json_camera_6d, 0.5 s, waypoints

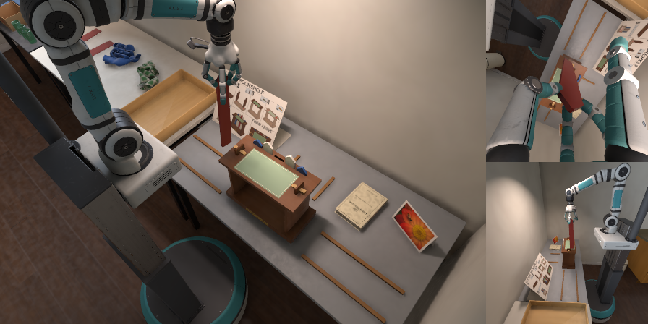R -63 -263 1100, 0 61 79, 94 -26 20, 34, tips 0 -27 145, 98 -32 141, 17 24 146, -11 15 142, -89 -29 145. Base. Camera 1365, -9 -60 -79
{"arm": {"position": [-0.063, -0.263, 1.100], "rotation": [-0.330, -0.747, 0.577, 0.944, -0.261, 0.202], "gripper": 0.034, "thumb": [0.000, -0.027, 0.145], "index": [0.098, -0.032, 0.141], "middle": [0.017, 0.024, 0.146], "ring": [-0.011, 0.015, 0.142], "little": [-0.089, -0.029, 0.145]}, "base": [0.000, 0.000, 0.000]}

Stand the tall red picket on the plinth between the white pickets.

{"arm": {"position": [-0.014, -0.252, 1.065], "rotation": [0.164, -0.789, 0.592, 0.986, 0.115, -0.121], "gripper": 0.019, "thumb": [0.000, -0.019, 0.142], "index": [0.100, -0.033, 0.140], "middle": [0.012, 0.012, 0.141], "ring": [-0.011, 0.015, 0.142], "little": [-0.089, -0.029, 0.145]}, "base": [0.000, 0.000, 0.000]}
